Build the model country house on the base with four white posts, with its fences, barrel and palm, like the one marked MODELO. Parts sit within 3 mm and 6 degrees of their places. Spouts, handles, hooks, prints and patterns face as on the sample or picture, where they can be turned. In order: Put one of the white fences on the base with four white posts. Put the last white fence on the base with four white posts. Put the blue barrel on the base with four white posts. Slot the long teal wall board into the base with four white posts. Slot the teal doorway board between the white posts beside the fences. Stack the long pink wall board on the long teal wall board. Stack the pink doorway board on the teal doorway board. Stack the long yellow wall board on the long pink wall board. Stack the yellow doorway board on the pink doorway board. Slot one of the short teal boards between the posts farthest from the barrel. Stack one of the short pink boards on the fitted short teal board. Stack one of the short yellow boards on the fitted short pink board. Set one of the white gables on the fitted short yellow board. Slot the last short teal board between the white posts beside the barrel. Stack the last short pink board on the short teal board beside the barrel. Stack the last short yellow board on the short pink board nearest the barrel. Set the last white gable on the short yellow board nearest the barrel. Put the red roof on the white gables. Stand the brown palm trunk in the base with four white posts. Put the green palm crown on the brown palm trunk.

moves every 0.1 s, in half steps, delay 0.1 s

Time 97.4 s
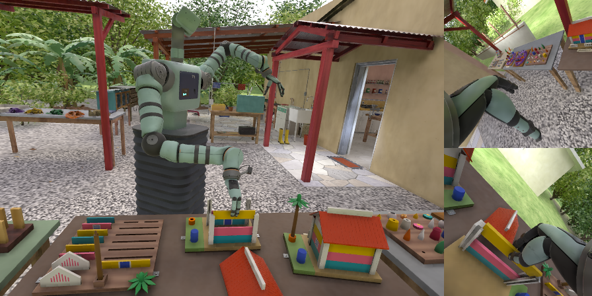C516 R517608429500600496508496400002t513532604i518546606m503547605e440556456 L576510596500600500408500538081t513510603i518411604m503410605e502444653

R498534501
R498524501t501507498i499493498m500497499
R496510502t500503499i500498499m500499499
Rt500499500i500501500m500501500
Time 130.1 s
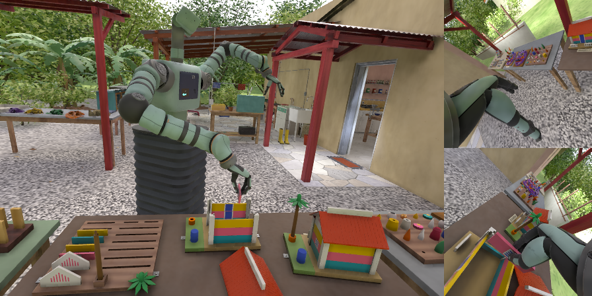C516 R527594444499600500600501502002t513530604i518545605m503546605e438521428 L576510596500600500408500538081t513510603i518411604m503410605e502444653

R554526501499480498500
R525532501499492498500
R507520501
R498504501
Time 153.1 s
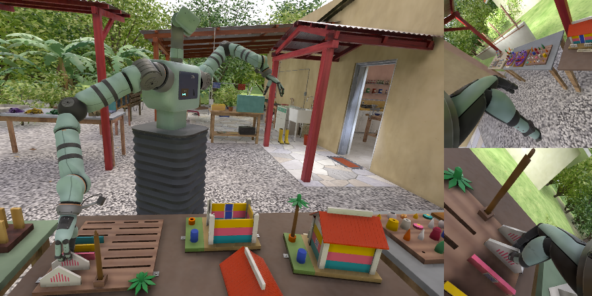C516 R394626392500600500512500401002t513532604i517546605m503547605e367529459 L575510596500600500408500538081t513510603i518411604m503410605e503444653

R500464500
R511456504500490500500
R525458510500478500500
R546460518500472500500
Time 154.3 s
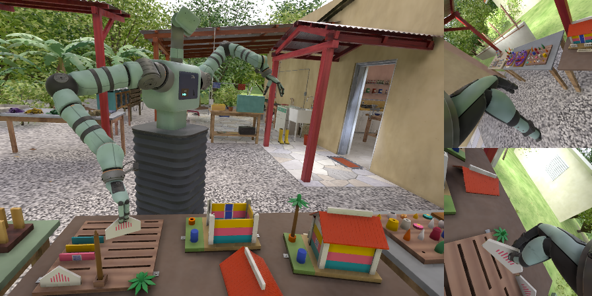C516 R434600407499600500560500420002t513532604i518546605m504547605e368508447 L575510596500600500408500538081t513510603i518411604m503410605e503444653

R594466535502468499500
R594470535502468499500
R594472535500468500500
R594472535500470500500
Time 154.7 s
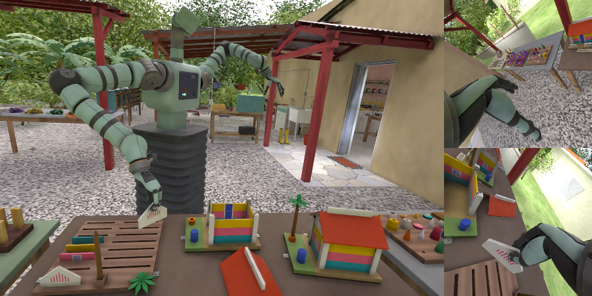C516 R453595414499600500575501434002t513532604i518546605m504547605e376506440 L575510596500600500408500538081t513510603i518411604m503410605e503444653

R597474536502470499500
R597476536502470499500
R595476537502470499500
R595478537502472499500
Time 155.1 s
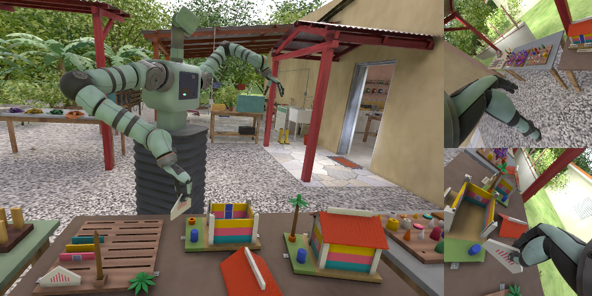C516 R477589423498600500590501456002t513532604i518546605m504547605e392508431 L576510596500600500408500538081t513510603i518411604m503410605e503444653

R595482537502472499500
R596482539502472499500
R598482538499474498500t502510497m500496499
R598484538499474498500
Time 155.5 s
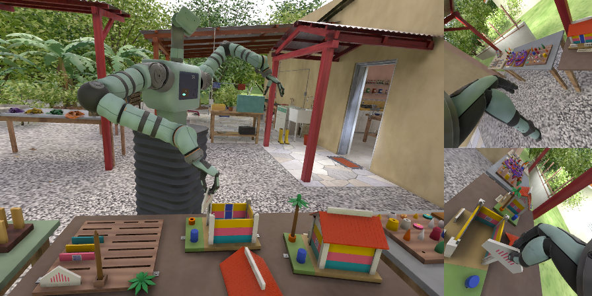C516 R498586431498600499597501475002t513532604i518546605m504547605e408516428 L576510596500600500408500538081t513510603i518411604m503410605e503444653

R596486539502476499500
R596488539502476499500
R596492539502476499500
R590502535499474498500
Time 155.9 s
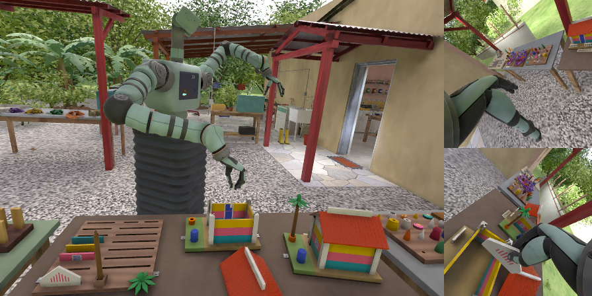C516 R520585439498600500600502494002t514532604i518546605m504546605e427524428 L576510596500600500408500538081t513510603i518411604m503410605e502444653

R582512532499468498500
R560522525499474498500
R534532515500488500500
R514526507
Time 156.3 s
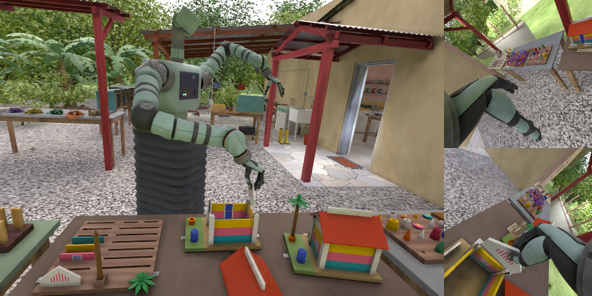C516 R534590444498600500599502512002t514532604i518546605m504546605e441529433 L576510596500600500408500538081t513510603i518411604m503410605e502444654

R501510502
hold
R497498499499500498500
hold
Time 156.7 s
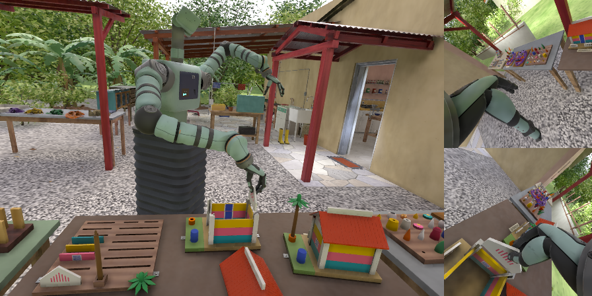C516 R535592445498600499599502512002t514532604i518546605m504546605e442530433 L576510596500600500408500538081t513510603i518411604m503410605e502444654

R498496501
R498498501499500498500
R498502501497498495500
R498506501497498495500
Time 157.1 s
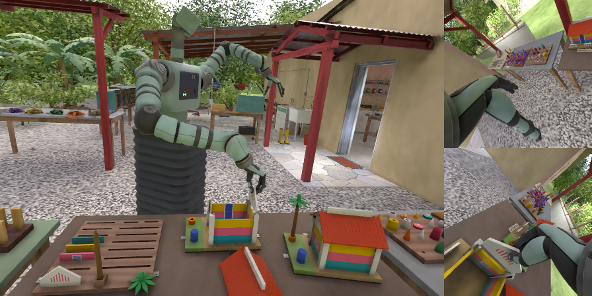C516 R535592445500600498599500513002t514532604i518546605m504546605e441531433 L576510596500600500408500538081t513510603i518411604m503410605e502444654

R498510501
R498512501
R498510501
R497506499
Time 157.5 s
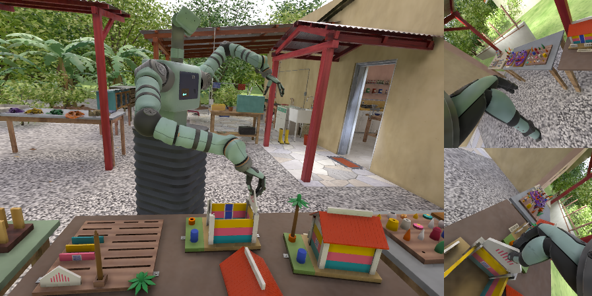C516 R535595445501600498599499513002t514532604i518546605m504546605e441532434 L576510596500600500408500538081t513510603i518411604m503410605e502444654

hold
hold
R498500501
R498510501499498498500
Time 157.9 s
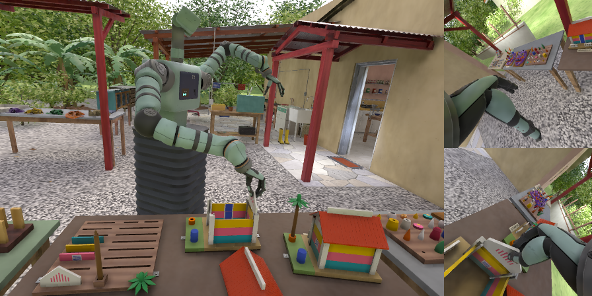C516 R535596444501600498599499513002t514532604i518546605m504546605e441532434 L576510596500600500408500538081t513510603i518411604m503410605e502444654

R498520501t501508497i499496498m500497498
Rt500503499i500498499m500499499
Rt500499500i500501500m500501500
Rt500499500i500501500m500501500
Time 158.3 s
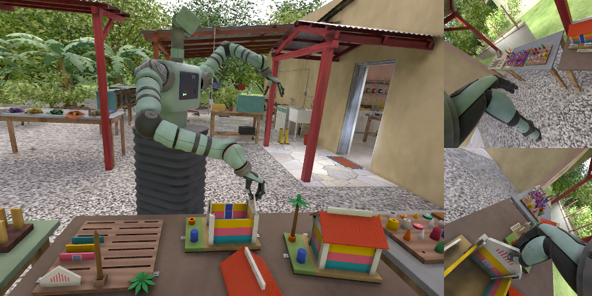C516 R535599445502600498599498514004t514531604i518547605m504547605e442534435 L576510596500600500408500538081t513510603i518411604m503410605e502444654

Rt500498500i500502500m500502500
Rt500498500i500502500m500503500
R498496501t500494500i500505500m500506500
Ri500506500m500506500
hold
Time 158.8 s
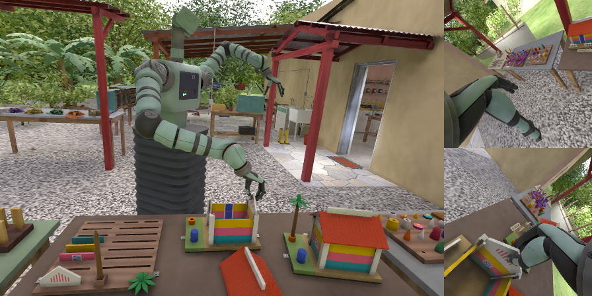C516 R535599444502600498599498514012t513527605i518551605m504552605e441534435 L576510596500600500408500538081t513510603i518411604m503410605e502444654

Rt499498500
R498482501
R498458501
R490450498500510500500
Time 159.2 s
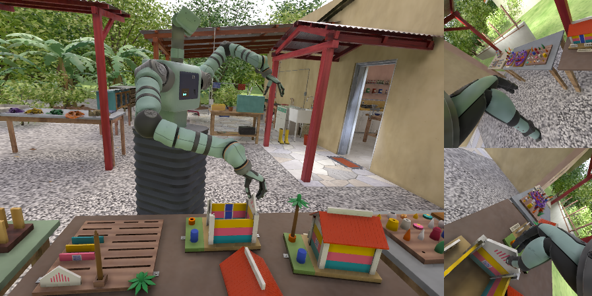C516 R535595445502600498599498514018t513524605i518555605m504555605e441532434 L576510596500600500408500538081t513510603i518411604m503410605e502444654

R477454498500522500500
R453468494502530499500
R426486489502534499500
R406502485500530500500
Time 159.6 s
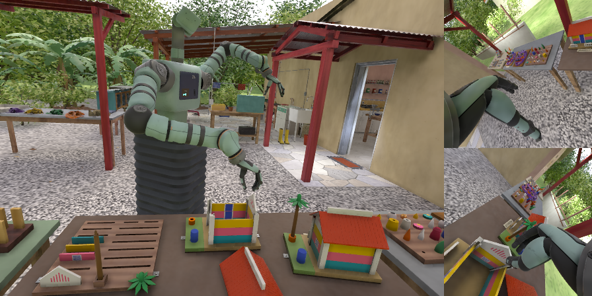C516 R525588443502600498600498493018t513524605i518555605m504555605e430530431 L576510596500600500408500538081t513510603i518411604m503410605e502444654

R397512484500526500500
R396520485501524502500
R397524484501522502500
R399524483500522500500
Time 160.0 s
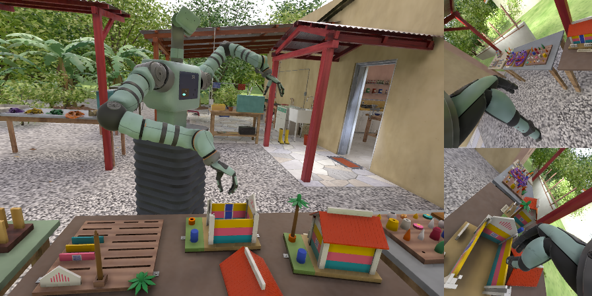C516 R503593439501600498597498474018t513524605i518555605m504555605e410528431 L576510596500600500408500538081t513510603i518411604m503410605e502444653

R397524484500522500500
R398524486500522500500
R397524484500522500500
R397524484501524502500
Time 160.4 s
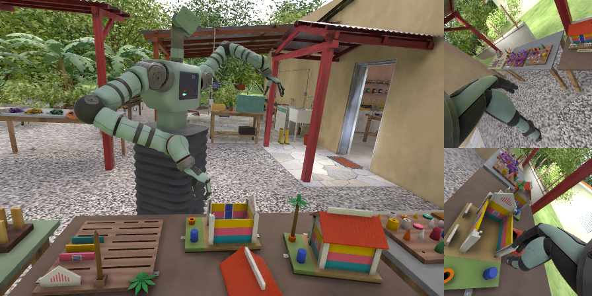C516 R480598435502600498591498458018t513524605i518555605m504555605e391524436 L576510596500600500408500538081t513510603i518411604m503410605e503444653

R397524484501526502500
R398524486500528500500
R398524486500528500500
R399524483500528500500
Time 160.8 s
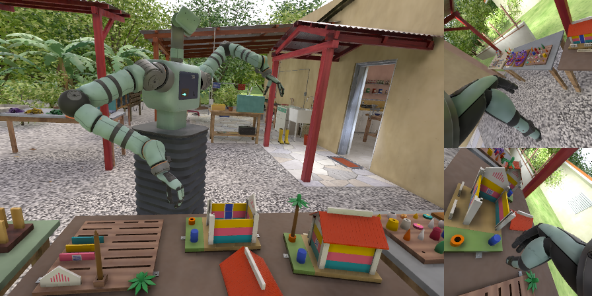C516 R458604432501600499580499440018t513524605i518555605m504555605e375521445 L576510596500600500408500538081t513510603i518411604m503410605e503444653

R399524483498530501500
R400526485499534503500e446502559
R400524485501536502500e452500558
R405522485500536500500e456502561
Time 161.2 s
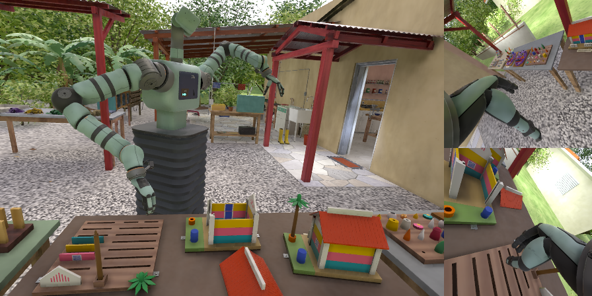C516 R435610428500600500563499422018t513524605i518555605m504555605e363521458 L575510596500600500408500538081t513510603i518411604m503410605e503444653

R412522486500536500500
R419520487500534500500
R424516489498532501500
R422518488499528503500
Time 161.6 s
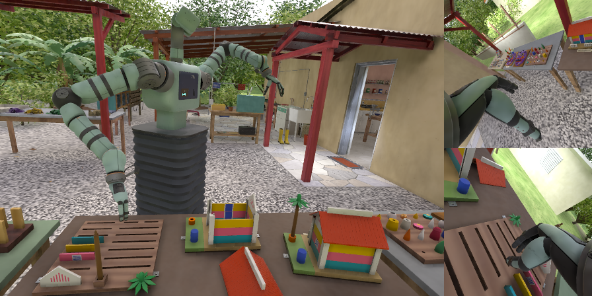C516 R416615425501600499541499409018t513524605i518555605m504555605e356522470 L575510596500600500408500538081t513510603i518411604m503410605e503444653

R412524486501524502500
R408530484500524500500
R411534485500528500500e496516533
R429536489501526502500e502522523
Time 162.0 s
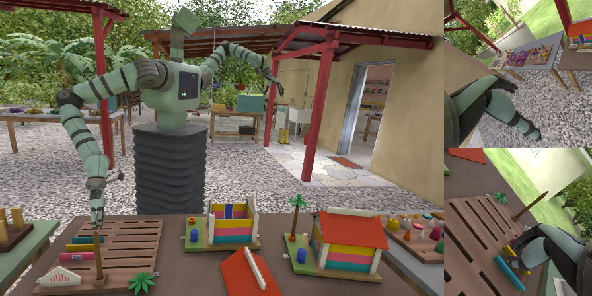C516 R399620422501600500524500403018t513524605i518555605m504555605e353523477 L575510596500600500408500538081t513510603i518411604m503410605e503444653

R459536493499518503500e509530518
R483526497498510501500e510526511
R496508500500504500500
R500500500
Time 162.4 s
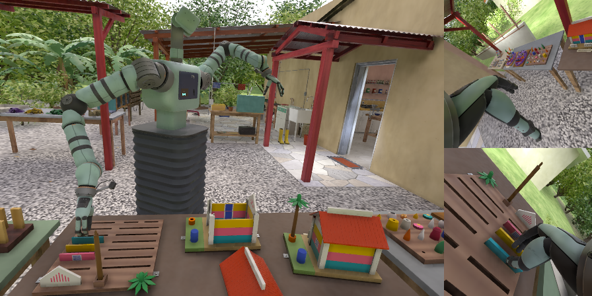C516 R390627421500600500512500401018t513524605i518555605m504555605e355528481 L575510596500600500408500538081t513510603i518411604m503410605e503444653

hold
hold
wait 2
R504496498
hold
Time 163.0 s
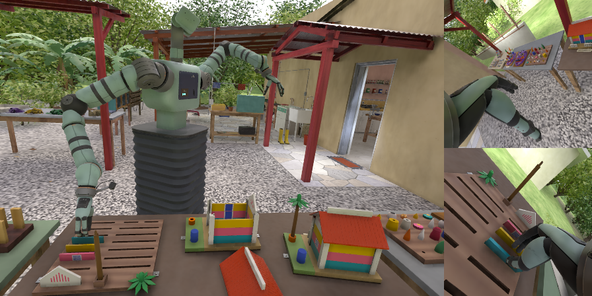C516 R391627421500600500513500401018t513524605i518555605m504555605e355528481 L575510596500600500408500538081t513510603i518411604m503410605e503444653

hold
R502500499
R500514500
R500528500t500504500i500498500m500497500
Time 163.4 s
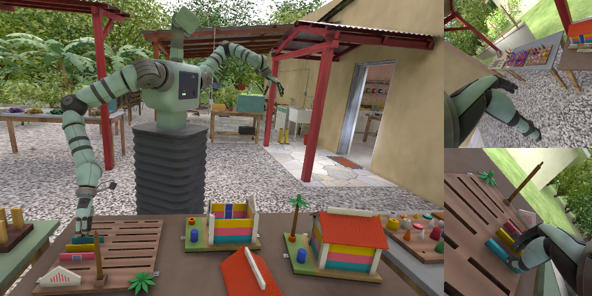C516 R391629421500600500513500401018t513524605i518555605m504555605e356530481 L575510596500600500408500538081t513510603i518411604m503410605e503444653

R501532502t500506500i500496500m500495500
R503528501
R502516499t500505500i500496500m500495500
R500506500t500505500i500496500m500495500
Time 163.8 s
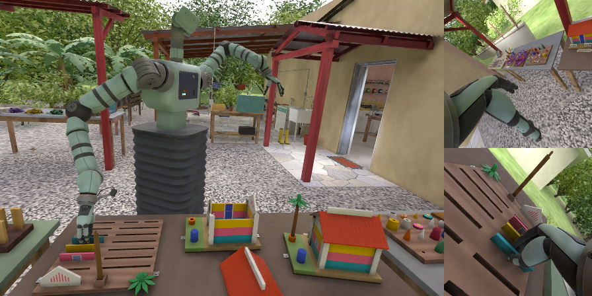C516 R391635421500600500513500401009t513529605i518551605m504550605e358535482 L575510596500600500408500538081t513510603i518411604m503410605e503444653

Rt500505500i500496500m500495500
Ri500495500m500499500
Rt500500499i500495500
Rt500505498i499498499m500497499
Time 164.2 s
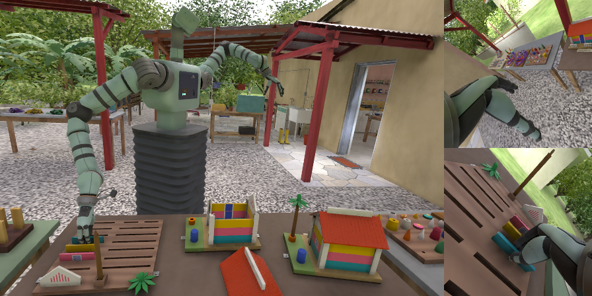C516 R391635421500600500513500401004t513531605i518548606m504548606e359535482 L575510596500600500408500538081t513510603i518411604m503410605e503444653

R500496500t501510497i499497498m500496498
R500490500t501514495i499495497m500495498
R500474500
R503460501500496500500t501512496i500493498
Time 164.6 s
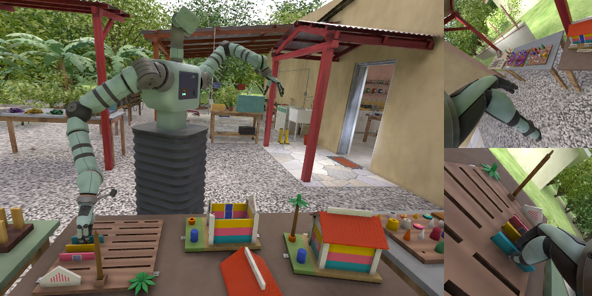C516 R391634421500600500513500401002t513533604i518547605m504547606e358535482 L575510596500600500408500538081t513510603i518411604m503410605e503444653

R512462501500486500500t501511496
R524470504500474500500i499493497
R548468508500468500500
R570464511500468500500
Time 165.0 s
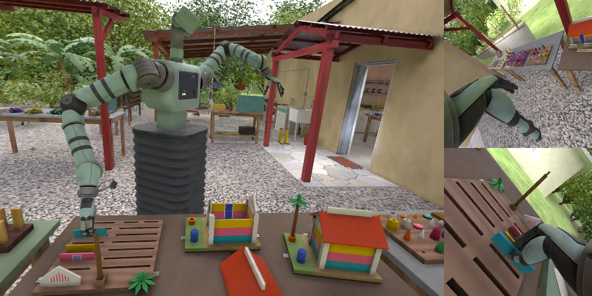C516 R397625422500600500529500404002t513533604i517548605m504547606e355527478 L575510596500600500408500538081t513510603i518411604m503410605e503444653

R582464514500470500500e505476455
R586466514500472500500
R581470513502470499500
R574472511502466499500
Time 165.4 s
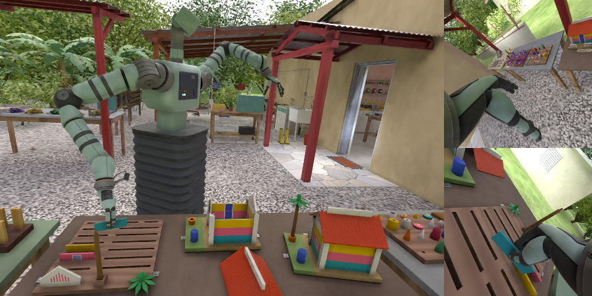C516 R413619425499600500547500412002t513533604i517548605m504547606e356523471 L575510596500600500408500538081t513510603i518411604m503410605e502445653

R570474513502466499500
R572472512499466498500
R575472513499464498500
R580470515502464499500
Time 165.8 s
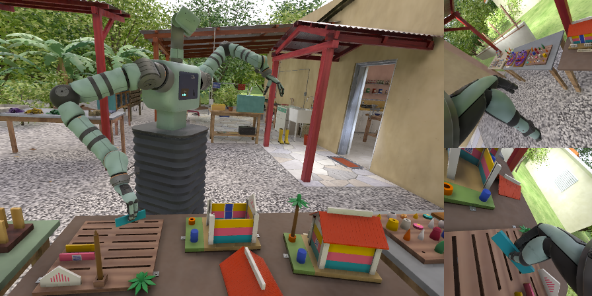C516 R429614428500600499569499428002t513533604i517548605m504547606e361519460 L575510596500600500408500538081t513510603i518411604m503410605e502445653

R585468515502464499500
R586468514500464500500e561476432
R589466515500464500500
R594466515502466499500
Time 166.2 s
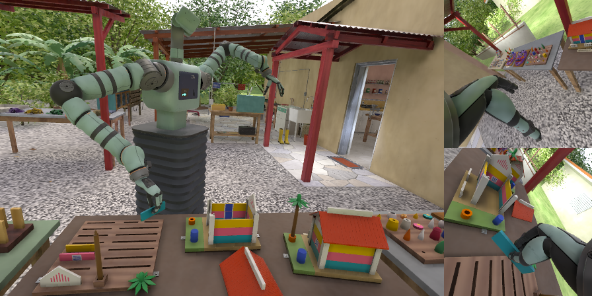C516 R448607431500600499586500449002t513533604i517548605m504547606e371515446 L575510596500600500408500538081t513510603i518411604m503410605e502444653

R595466519502466499500
R594462517500466500500
R596462516500468500500
R597466518502468499500t500510497i500493498
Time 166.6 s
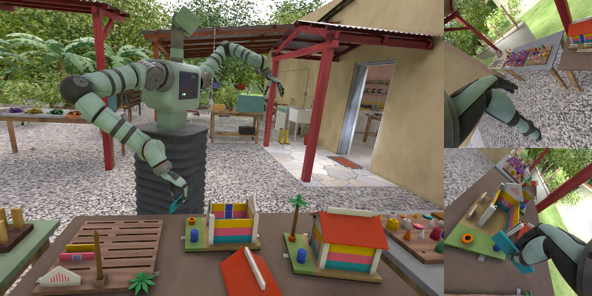C516 R472599435500600499597500476002t513533604i517548605m504547606e392510431 L576510596500600500408500538081t513510603i518411604m503410605e503444653

R593472518502466499500
R585480515502466499500
R570490513502466499500
R556500511500466500500
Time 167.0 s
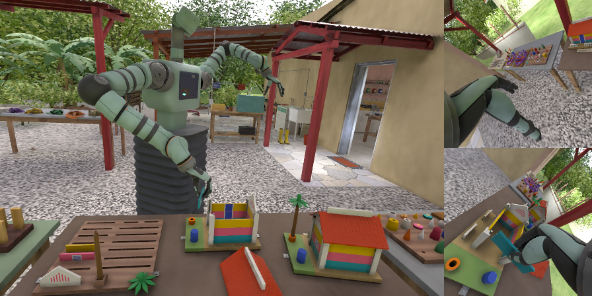C516 R490596439500600500600500502002t512533605i517547605m504547606e409509426 L576510596500600500408500538081t513510603i518411604m503410605e503444653

R537514507500478500500
R520524504
R506516504499498498500
hold
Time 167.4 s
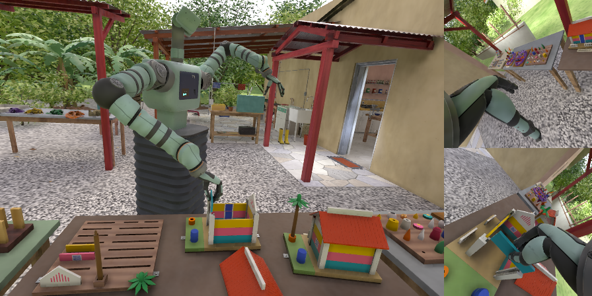C516 R496600439500600500599500512002t512533605i517547605m504547606e416511425 L576510596500600500408500538081t513510603i518411604m503410605e502444653

hold
hold
R501498502
hold
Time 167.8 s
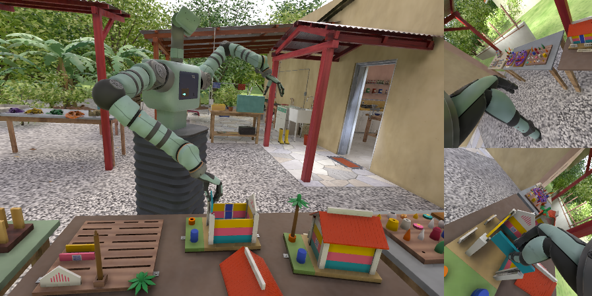C516 R496601440500600500599500512002t512533605i517547605m504547606e416512425 L576510596500600500408500538081t513510603i518411604m503410605e503444653

R497498504499498498500
R494502505499492494500
R494504505499492494500
R495506504500496496500
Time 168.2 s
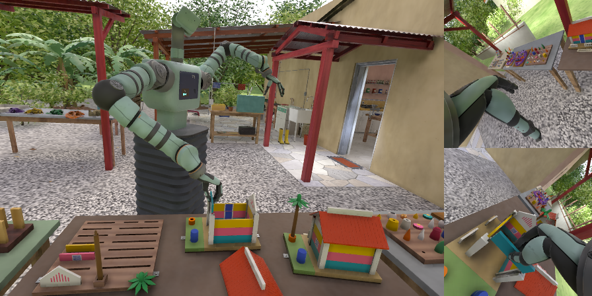C516 R495601440503600499599497515002t512533605i517547605m504547606e416512425 L576510596500600500408500538081t513510603i518411604m503410605e502444653

R496510502
R498514501
R500510500
hold
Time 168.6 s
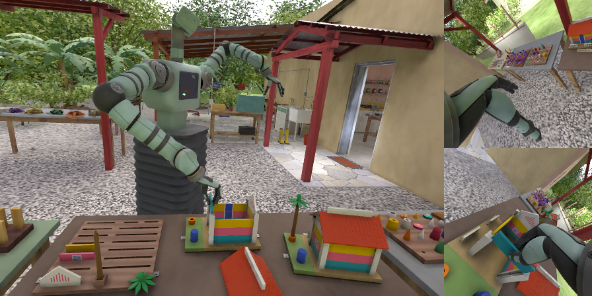C516 R495605440504600500599496517002t512533605i517547605m504547606e416514426 L576510596500600500408500538081t513510603i518411604m503410605e503444653

R499498503
hold
hold
hold
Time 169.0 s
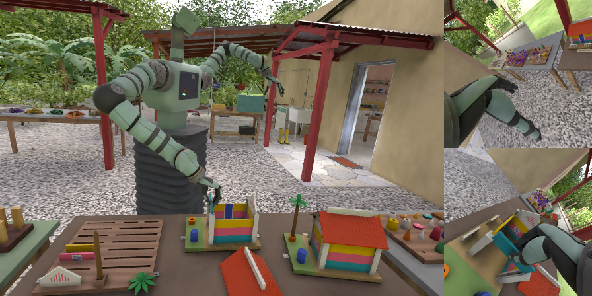C516 R495605441504600500599496517002t512533605i517547605m504547606e416515426 L576510596500600500408500538081t513510603i518411604m503410605e502444653

hold
R496496502
R496496502
hold
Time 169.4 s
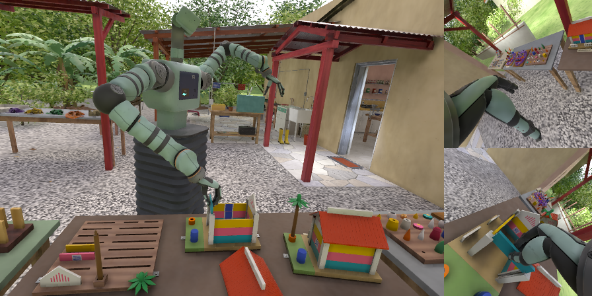C516 R495605441504600500599496517002t512533605i517547605m504547606e415515426 L576510596500600500408500538081t513510603i518411604m503410605e503444653

hold
R498516501
R498536501503498501500
R498552501
R498564501500500500500
